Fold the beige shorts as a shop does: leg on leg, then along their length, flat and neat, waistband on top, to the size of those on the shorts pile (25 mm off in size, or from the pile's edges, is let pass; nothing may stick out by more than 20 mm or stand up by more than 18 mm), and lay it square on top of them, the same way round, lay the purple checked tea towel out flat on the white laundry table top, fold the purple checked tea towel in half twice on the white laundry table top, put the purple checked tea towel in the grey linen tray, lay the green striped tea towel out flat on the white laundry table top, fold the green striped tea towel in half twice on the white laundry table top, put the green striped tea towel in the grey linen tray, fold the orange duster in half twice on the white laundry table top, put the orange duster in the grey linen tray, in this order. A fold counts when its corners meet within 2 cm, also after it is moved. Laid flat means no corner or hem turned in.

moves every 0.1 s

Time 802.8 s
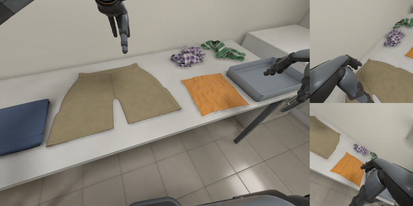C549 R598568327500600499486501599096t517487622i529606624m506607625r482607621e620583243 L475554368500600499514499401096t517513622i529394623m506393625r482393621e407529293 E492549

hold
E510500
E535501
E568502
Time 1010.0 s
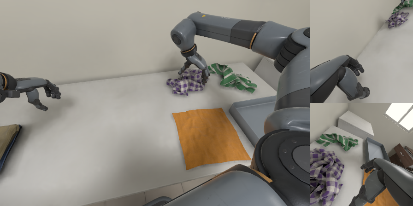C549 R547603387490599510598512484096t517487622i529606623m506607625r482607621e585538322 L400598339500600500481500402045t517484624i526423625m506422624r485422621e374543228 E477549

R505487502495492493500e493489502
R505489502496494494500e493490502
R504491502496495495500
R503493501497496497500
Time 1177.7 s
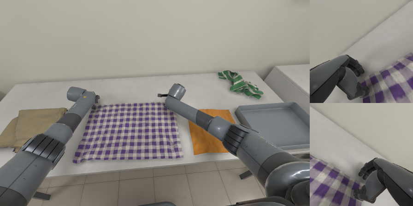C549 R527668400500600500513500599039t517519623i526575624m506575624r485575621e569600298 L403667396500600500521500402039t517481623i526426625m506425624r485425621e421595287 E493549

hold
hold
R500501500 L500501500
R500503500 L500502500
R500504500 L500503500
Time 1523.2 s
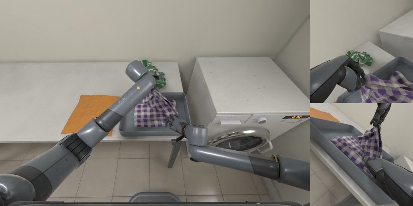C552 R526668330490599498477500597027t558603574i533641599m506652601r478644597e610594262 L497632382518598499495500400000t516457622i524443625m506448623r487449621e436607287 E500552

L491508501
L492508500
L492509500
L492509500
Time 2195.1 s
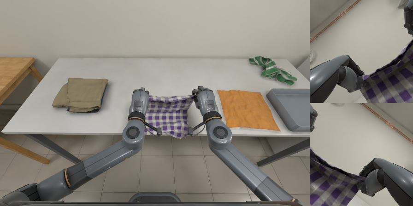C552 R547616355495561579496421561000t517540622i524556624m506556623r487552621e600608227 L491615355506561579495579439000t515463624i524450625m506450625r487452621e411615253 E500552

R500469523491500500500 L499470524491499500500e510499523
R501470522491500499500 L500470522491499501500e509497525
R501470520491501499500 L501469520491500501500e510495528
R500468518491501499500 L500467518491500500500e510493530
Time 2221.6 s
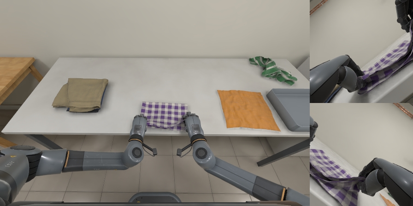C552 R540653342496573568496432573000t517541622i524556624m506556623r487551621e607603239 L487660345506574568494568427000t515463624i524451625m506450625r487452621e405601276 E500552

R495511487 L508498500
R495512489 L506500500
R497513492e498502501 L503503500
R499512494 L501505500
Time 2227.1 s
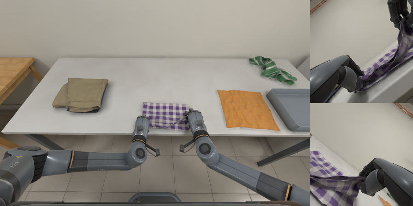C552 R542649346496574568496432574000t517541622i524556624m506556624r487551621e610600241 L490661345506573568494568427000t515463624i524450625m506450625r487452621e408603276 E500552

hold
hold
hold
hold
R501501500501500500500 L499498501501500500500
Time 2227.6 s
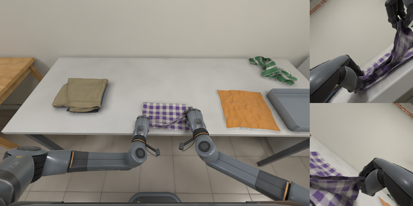C552 R542648347496573568496432573000t517541622i524556624m506556624r487551621e610600242 L490661345506573568494568427000t515463624i524450625m506450625r487452621e408603276 E500552

R501502500502501500500 L499495502502500500500
R502503498503501500500 L499492502503500500500
R502503497503501500500 L498490502503500500500
R502504497503501500500 L498491502504499500500
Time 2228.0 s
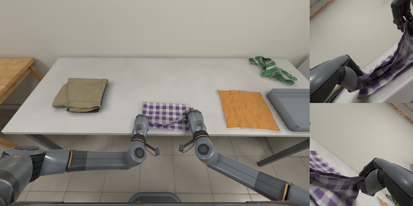C552 R543650346497570571497429570000t517541622i524556624m506556624r487551621e609601241 L489657346506571571494571430000t515463624i524451625m506450625r487452621e407602276 E500552

R502505496504502500500 L498493502504499500500
R503506496505502500500 L498497501505500500500
R502507496506502500500 L497499500506501500500
R502508496507502500500 L497500499507501499500
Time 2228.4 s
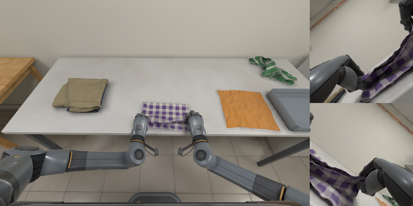C552 R544652344499564577499423564000t517541622i524556624m506556624r487551621e608603240 L488656347506564576494577436000t515463624i524451625m506450625r487452621e407602276 E500552

R502509495507501500500 L497501499507501499500
R502509495507501500500 L497502499507501500500
R502509495507502500500 L497502499507501500500
R501509495506502500500 L498502498506501499500
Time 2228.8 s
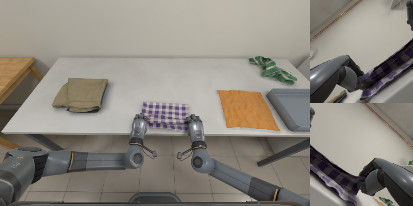C552 R545656342501556583501417556000t517541622i524556624m506556624r487551621e605605241 L487656347508556583494583444000t515463624i524451625m506450625r487452621e408603276 E500552

R500509495505501500500 L499503498505500499500
R500508496504501500500 L499505498504500500500
R501507497503501500500 L499506498504500500500
R501505498502500500500 L499506498
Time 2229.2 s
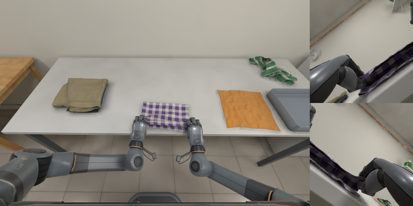C552 R545659341502551586501414551000t517541622i524556624m506556624r487551621e602608241 L487658346508550586495586450000t515463624i524451625m506450625r487452621e410605275 E500552

R500504498501500500500 L499504499502500500500
R500502499 L500502500
L500501500
hold
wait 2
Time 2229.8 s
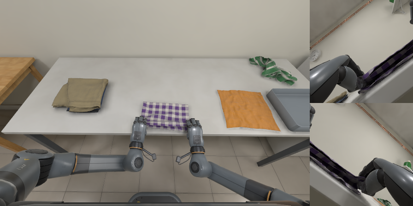C552 R545660340502550587501413550000t517541622i524556624m506556624r487551621e602608241 L487659346508549587495587451000t515463624i524451625m506450625r487452621e411606275 E500552

R500501498 L500500498
R500501496 L501500497
hold
hold
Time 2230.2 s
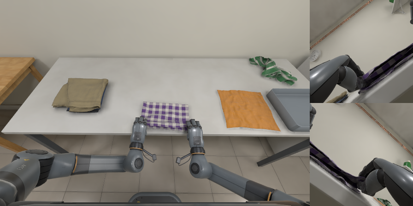C552 R545660339502550586501414550000t517541622i524556624m506556624r487551621e602608241 L487659345508549587495587451000t515463624i524451625m506450625r487452621e411606275 E500552

hold
R500499500501500500500 L500498500i499511496
R500498500t501506498i500494498m500499500r500502500 L500497500t503485495i499507497m500504497r500499500
R500498500t500496501i500502500m500504501r499508500 L500496500t502495498i500495501m500496499r499493500
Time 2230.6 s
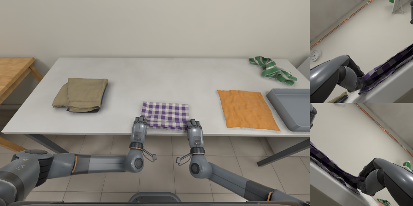C552 R545659339502549587501413549000t517540622i524556624m506556624r487552621e602608241 L487658345508550586495587451000t515464624i524451624m506450625r487452621e411606275 E500552

R501498500t500490502i501506500m500507501r499507499 L500496500t502505499i501489500m500489500r499485500
Rt500489501i501507500m500508500r499507500 Lt502507499i501485501m500488500r499487500
Rt500492501m500505500r499507500 Lt502508500i501484500m500489500r499490500
R499500498 L500499497t500504500i501492499m500495499
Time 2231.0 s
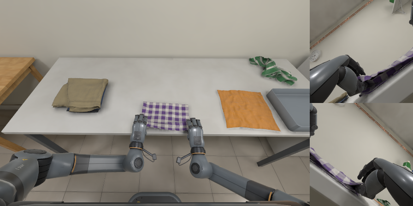C552 R545659339502549587501413549016t517530623i525563624m506564624r486562621e602608241 L487657345508549587495587451017t517470623i525436625m506437625r486438621e410605275 E500552

R499499495 L500499495i500498500m500498500e499498501
R500499492 L500500493
R500500491 L500500492i500501500
R500501491 L500500491
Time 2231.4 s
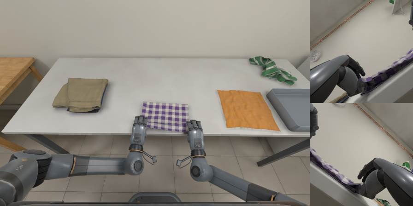C552 R545659336502549587501413549017t517530624i525563624m506564624r486564621e603607239 L487657342508549587495587451018t517470623i525436625m506436625r486436621e410605274 E500552

R500500491 L500500490
R500500491 L500500490
R500500491 L500500491
R500500491 L500500491
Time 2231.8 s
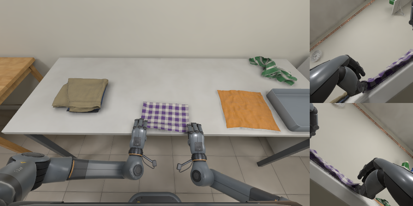C552 R545659332502549587501413549017t517530624i525563624m506564624r486564621e604607237 L487657338508549587495587451017t517470623i525436625m506436625r486436621e409606273 E500552

R500500491 L500500491
R500499489 L500499489
R499497487 L500498487
R499495485 L500496485
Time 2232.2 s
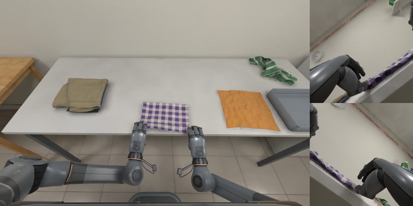C552 R545658327502549587501413549017t517530624i525563624m506564624r486564621e605606234 L487657332508550586495587451017t517470623i525436625m506436625r486436621e408606271 E500552

R500494484 L500494484
R500491485 L500491485e494497498
R500489487 L500489487
R500493492 L500492493
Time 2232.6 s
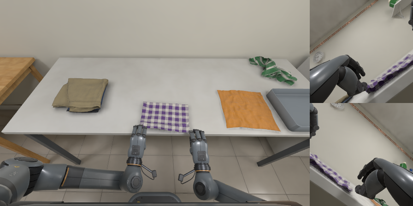C552 R545654321502550587501413549017t517530624i525563624m506564624r486564621e607603230 L487653326508550586495587451017t517470623i525436625m506436625r486436621e405605269 E500552

hold
R500500500
hold
hold
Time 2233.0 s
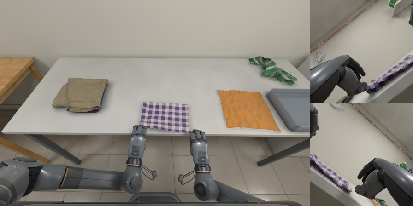C552 R545654320502549587501413549017t517530624i525563624m506564624r486564621e607603230 L487652326508550586495587451017t517470623i525436625m506436625r486436621e405605269 E500552

R505499500500499500500 L500500499
R510499500499498500500
R515499501499497500500
R520499501499496500500
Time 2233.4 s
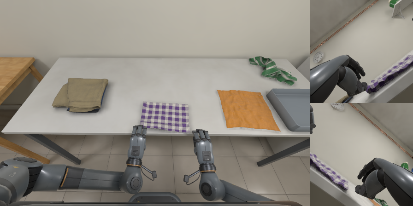C552 R550654320499550586499414550017t517530624i525563624m506564624r486564621e611599230 L487652326508549587495587451017t517470623i525436625m506436625r486436621e405605269 E500552

R521499501499496500500
R521499501499496500500
R521498501499496500500
R521498501499496500500
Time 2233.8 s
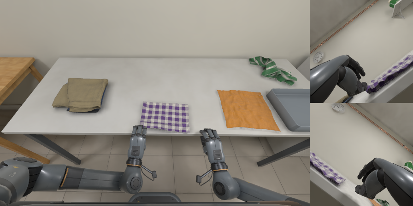C552 R559653321494552585496415552017t517530624i525563624m506564624r486564621e617591231 L487652326508549587495587451017t517470623i525436625m506436625r486436621e405605269 E500552

R519499501499496500500
R517499501499497500500
R513499500499498500500
R508499500499498500500
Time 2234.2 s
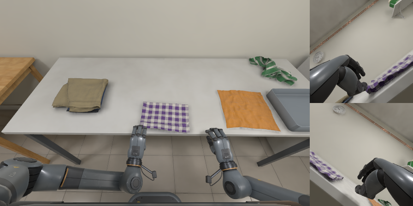C552 R566653321490553584494415553017t517530624i525563624m506564624r486564621e620585232 L487652326508549587495587451017t517470623i525436625m506436625r486436621e405605269 E500552

R504500500
R501500500
hold
hold
R496497503498501500500t500503499r500499500 L500498503497500500500t500499500i500501500m500501500r500501500
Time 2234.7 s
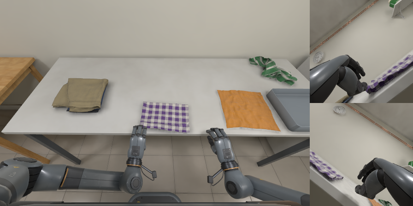C552 R566653321489554584494416553017t517530624i525563624m506564624r486564621e621584233 L487652326508550586495587450017t517470623i525436625m506436625r486436621e405605269 E500552

R491495506496501499500t501507499i500498500m500499500r500498500 L501496507495500500500t501495499i500503499m500502499r500502500
R486493509494502499500t500501500i500501500m500501500 L503495511492500501500t500501500i500501500m500501500
R483492512492503499500t500504500i500498500m500499500r500497500 L503495514490500501500t500496499i500502499m500502499r500503500
R482492513490503499500t499499500m500498500r500499500 L504495515489500500500t500501501i500500501m500502501r500501500
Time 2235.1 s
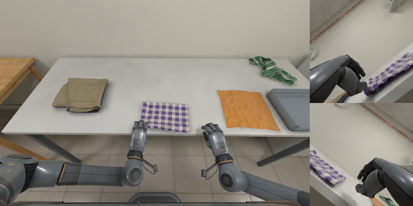C552 R560650325493563578495422562013t517534623i525563624m506563624r486561621e621584233 L488651331508561579494579439013t517468623i525438624m506438624r486439621e403603270 E500552

R482493513490502499500t500501500i500499500m500499500r500497500 L503496514489500501500m500501500r500503500
R482495514491502499500t500505498i500497499m500498499 L503496514490500501500t500496500i500502500m500501500
R482496515491503499500t500502500i500496500m500496500r500497500 L503497515490500501500t500497500i500504500m500504500r500503500e498493509
R483498514491503499500i500499500m500499500 L503498515489500501500i500503499m500501499e499493510
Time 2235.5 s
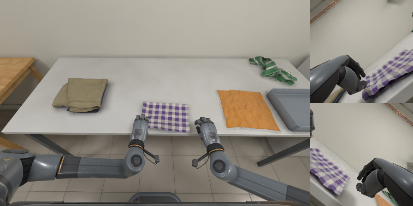C552 R552649332497573568496432573007t517537622i525559624m506560624r486559621e619588234 L490650337507573568493568427008t517465623i525441625m506441625r486442621e402600273 E500552

R483499515490502499500t501503499i500498499m500499500r500498500 L503499516489500501500t500495498i500504499m500503499r500502500e500494508
R483500516490502500500t500501501i500498500m500497500 L503500516489500501500t500499500i500501500m500501500e501495508
R482502517490502500500t501500500i500499500m500499500r500497500 L503501516489500501500t500497499i500502500r500504500e503495509
R482505518490502500500t500503499i500498500m500499500 L503503516490500501500t500502501i500500501r500502500e504496509
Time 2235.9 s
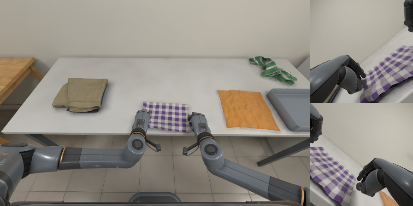C552 R545650339499583556498444583004t517537623i524558624m506558624r487556621e614595239 L491650344506583555492555417004t517463623i524443624m506442624r487444621e402598277 E500552

R484507518489502500500t500501501i500498501m500497501r500496500 L503504516490500501500t500498501i500504500m500504500r500505500e505496510
R486509516489502499500t499502501i500497501m500496501r500496500 L503506515489499501500m500505500
R489511513490502499500i500497500m500495500 L502507514490499500500t500497501i500505500m500505500
R493512509492502500500t500504500i499495499m500495499 L501510510492500500500t500495500i500504500m500504500
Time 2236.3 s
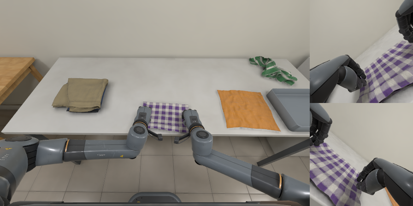C552 R539655345501591542500458591000t517539624i524555625m506554625r487552621e609601247 L492654349504591541492542409000t517461624i524447625m506447625r487448621e404596281 E500552

R496512506495501500500t500504499i500497499m500498499r500499500 L500511507495500501500t500496499i500502500m500501500
R499511504497500500500t501509497i500495499m500498499 L500510504497500501500t501490497i500505498m500503499
R500510502t502514494i499492497m500496498 L499508502498500500500t502485495i499509497m500504498
R500505501499500500500t502511496i499493498m500497499 L500504501t501493498i500505498m500503499
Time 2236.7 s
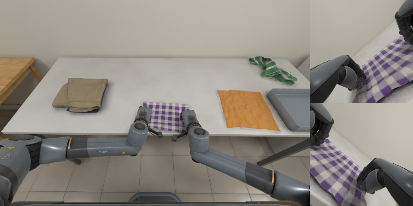C552 R538659346501593538501462593000t517543622i524553624m506552624r487552621e606603250 L492658351504593537491537408000t517457623i524448625m506449624r487448621e406597282 E500552

Rt501502499i500498499m500499500 Lt501497499i500503499m500501500
Rt501500500 Lt501498499
Ri500499499
Lt500497499
R500501500 L500501500
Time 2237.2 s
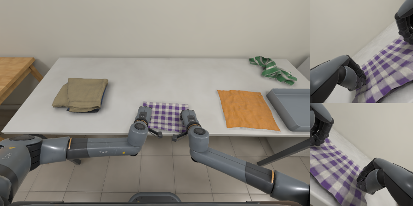C552 R538659346501593537501463593000t517542623i524553624m506552624r487552621e606603250 L492658351504593537491537408000t516459623i524448625m506449625r487448621e406597282 E500552

R500502500i500498500 L500502500
R500502499
R500502499 L500501500
R500502500 L500501500
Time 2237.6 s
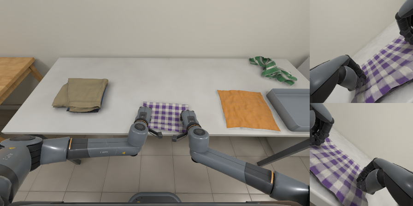C552 R538660346501593537501463593000t517542623i524553625m506552624r487552621e606603250 L492659351504593537491537408000t516459623i524448625m506449625r487448621e406597282 E500552

Ri500498499 L500502500
R500501500
R500502500 L500501500
R500502500t501505499i500497499r500496500 L500501500
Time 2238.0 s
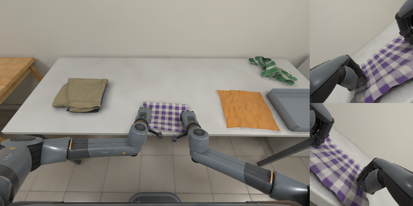C552 R538661346501593537501463593000t517542623i524553624m506552624r487551621e606603250 L492660351504593537491537408000t516459623i524448625m506449625r487448621e406597282 E500552

R500502500t501510497i499493498m500498499 L500502499
R500502500t502514495i499491497m500497499
R500502500m500496498 L500501500t501496499
R500502500t502513495 L500501501
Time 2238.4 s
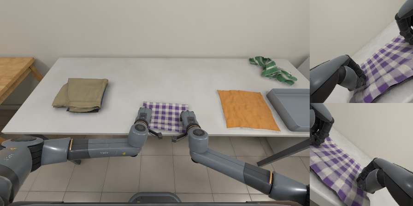C552 R538662346501593537501463593000t516544623i524552625m506551624r487548621e605604250 L492660351504593537491537408000t516459623i524448625m506449625r487448621e407598282 E500552

R500502500 L500502500
R500502499 Lt501494498i500505498m500502499r500504500
R500503499 L499501500t502488496i499508497m500503498
R500502500i499491496 Lt502484494i499510496m500504498
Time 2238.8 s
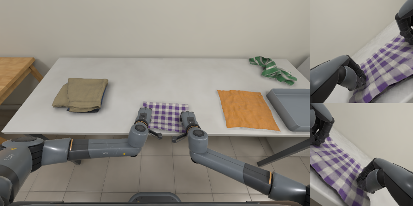C552 R538662346501593538501462593000t516545622i524553625m506552624r487548621e605604250 L492661351504593537491537408000t516458623i524448625m506449624r487452621e407598282 E500552

Lm500504498
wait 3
R500502500 L500501500
R500502498 L500501498
R500502496500499500500 L501502495
